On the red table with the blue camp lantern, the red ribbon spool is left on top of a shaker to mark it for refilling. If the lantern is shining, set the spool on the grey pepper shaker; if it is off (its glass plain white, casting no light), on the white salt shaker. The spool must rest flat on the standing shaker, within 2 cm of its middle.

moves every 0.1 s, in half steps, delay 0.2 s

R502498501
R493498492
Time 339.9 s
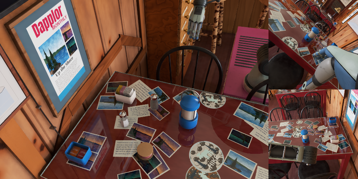C546 R563667500500600499460500408080t513490603i518589604m503590605r489590602l476588586e663593489

R482498478502498501500
R465500460502496501500
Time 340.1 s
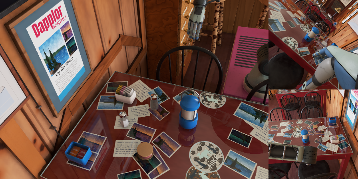C546 R562667499500600499460500408080t513490603i518589604m503590605r489590602l476588586e663593489

R453500443500496500500
R443504430500496500500
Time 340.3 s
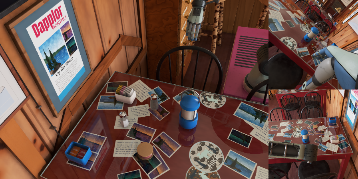C546 R558667495500600500462500408080t513490603i518589604m503590605r489590602l476588586e660593489

R436506419500494500500
R433508414499494502500
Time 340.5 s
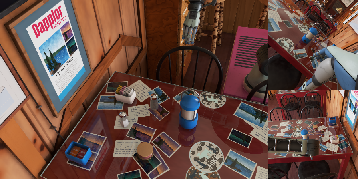C546 R554668490500600500463500407080t513490603i518589604m503590605r489590602l476588586e658593489

R435508411499494502500
R438510408499494502500
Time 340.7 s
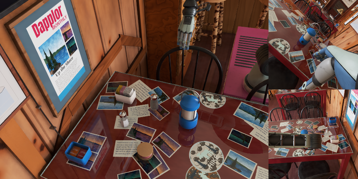C546 R546669480501600500465501406080t513490603i518589604m503590605r489590602l476588586e652593490

R441512410499494502500
R440514407499494502500
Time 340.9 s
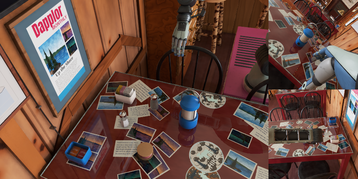C546 R539670471501600500467500406080t513490603i518589604m503590605r489590602l476588586e645594490

R442516409500494500500
R443518407500494500500
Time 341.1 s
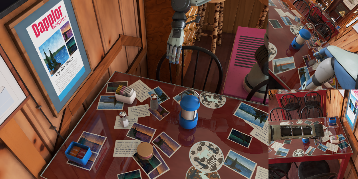C546 R531672458500600500470500405080t513490603i518589604m503590605r489590602l476588586e635595489

R446520407499494502500e429520487
R448522404499494502500
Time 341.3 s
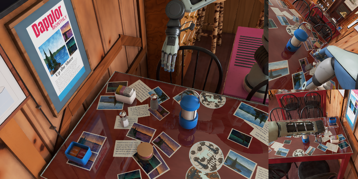C546 R524674448501600500472501404080t513490603i518589604m503590605r489590602l476588586e626597487

R449522409499494502500
R453522405499494502500
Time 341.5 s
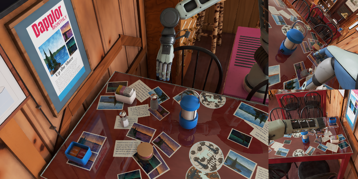C546 R518677437501600500474500403080t513490603i518589604m503590605r489590602l476588586e618600485

R454524406500494503500
R456528404500494503500
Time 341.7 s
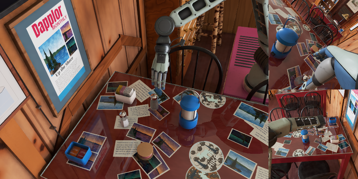C546 R514679430501600500476500403080t513490603i518589604m503590605r489590602l476588586e614601483

R457530403500494500500
R460532402500494500500
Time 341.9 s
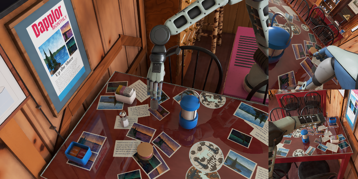C546 R508682419500600500478500402080t513490603i518589604m503590605r489590602l476588586e607605480

R463534405499494502500
R466536404499494502500
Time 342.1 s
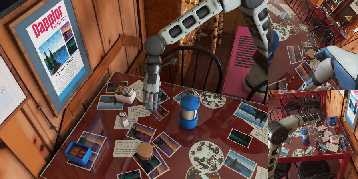C546 R503685408501600501481501402080t513490603i518589604m503590605r489590602l476588586e599609475

R468538404499494502500
R475538409
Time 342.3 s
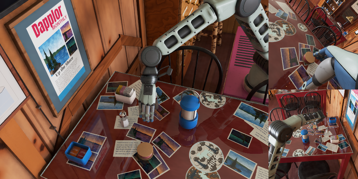C546 R498691395500600500484500401080t513490603i518589604m503590605r489590602l476588586e589618467

R481534424
R488528440
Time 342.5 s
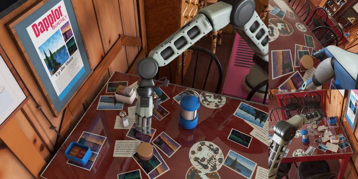C546 R495695385500600500485500401080t513490603i518589604m503590605r489590602l476588586e584623461

R495522458
R497512475
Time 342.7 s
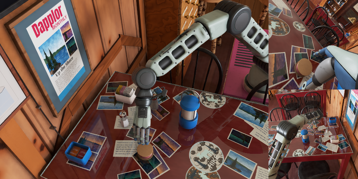C546 R493699378500600500485500401080t513490603i518589604m503590605r489590602l476588586e581628456

hold
hold
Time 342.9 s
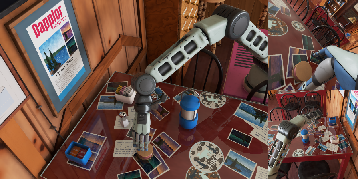C546 R492701375500600500485500401080t513490603i518589604m503590605r489590602l476588586e579630454

R504496501
hold
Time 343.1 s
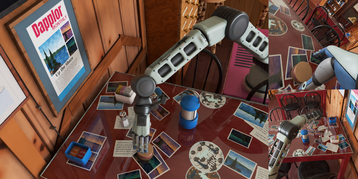C546 R492701375500600500485500401080t513490603i518589604m503590605r489590602l476588586e579630454

R501502498
R497524490
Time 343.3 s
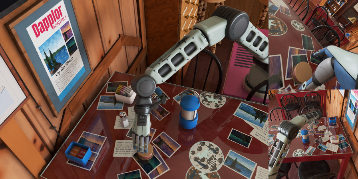C546 R493701375500600500485500401080t513490603i518589604m503590605r489590602l476588586e579630454

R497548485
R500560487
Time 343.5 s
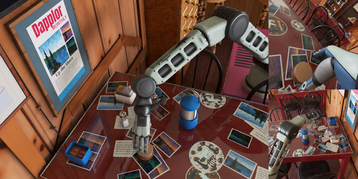C546 R492703374500600500485500401080t513490603i518589604m503590605r489590602l476588586e578631453

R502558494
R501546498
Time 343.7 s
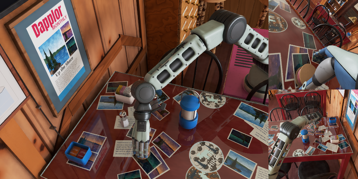C546 R492710372500600500485500401080t513490603i518589604m503590605r489590602l476588586e576634452

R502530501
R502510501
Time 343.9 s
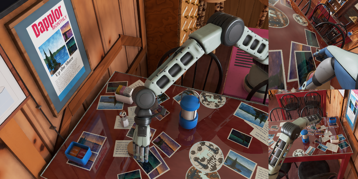C546 R492715372500600500485500401080t513490603i518589604m503590605r489590602l476588586e575635452

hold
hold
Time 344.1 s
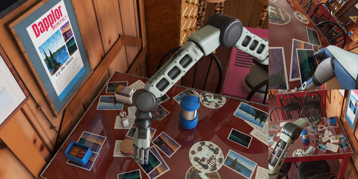C546 R492718372500600500485500401080t513490603i518589604m503590605r489590602l476588586e574636452

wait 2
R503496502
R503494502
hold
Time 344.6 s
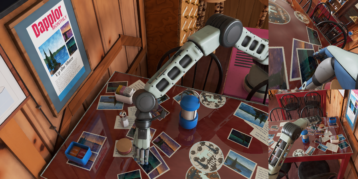C546 R492718372500600500485500401080t513490603i518589604m503590605r489590602l476588586e574636452

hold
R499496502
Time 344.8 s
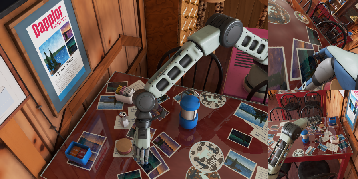C546 R492718372500600500485500401080t513490603i518589604m503590605r489590602l476588586e574636452

R479496507
R458498515
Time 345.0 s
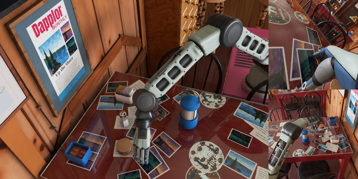C546 R492717372500600500485500401080t513490603i518589604m503590605r489590602l476588586e574636452

R447498519
R446496516
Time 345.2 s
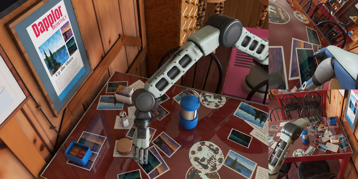C546 R490717372500600500485500401080t513490603i518589604m503590605r489590602l476588586e573637452

R446496516
R449498516
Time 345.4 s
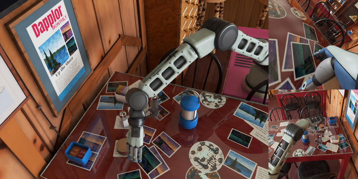C546 R482717375500600500485500401080t513490603i518589604m503590605r489590602l476588586e568643452

R458496515
R471496511
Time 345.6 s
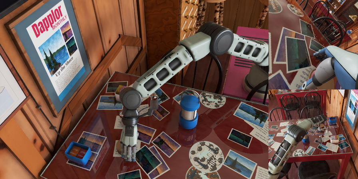C546 R476717376500600500485500401080t513490603i518589604m503590605r489590602l476588586e565648452

R485496506
hold
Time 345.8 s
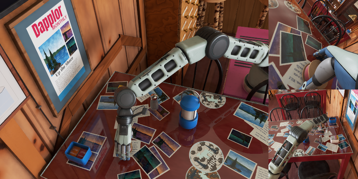C546 R472718377500600500485500401080t513490603i518589604m503590605r489590602l476588586e564650452

hold
hold
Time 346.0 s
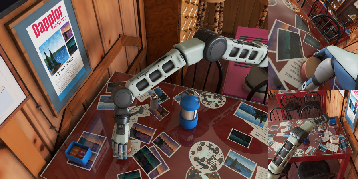C546 R470718378500600500485500401080t513490603i518589604m503590605r489590602l476588586e562652452

Rt500505501i500495501m500495500r500495500l500497502
hold
Ri500494501m500495500r500495500l500497502
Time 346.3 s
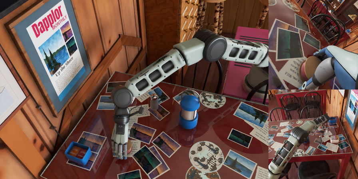C546 R470718378500600500485500401080t513490603i518589604m503590605r489590602l476588586e562652452

Rt500506500i500495500m500495500r500495500l500496502
Rt500506500i500495500m500495500r500495500
